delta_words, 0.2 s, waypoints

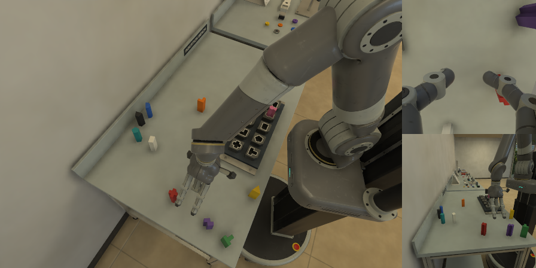R 36 784 292, 0 100 0, -49 0 -87, 40, tips 0 -33 176, 30 123 159, 0 31 178, -30 125 157. Base. Camera 927, 3 85 52, 100 -3 0

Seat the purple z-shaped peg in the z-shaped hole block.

R right 1 near 39 ccw 9 open 1t500500500i500503498m500500500r500500500 B500500500
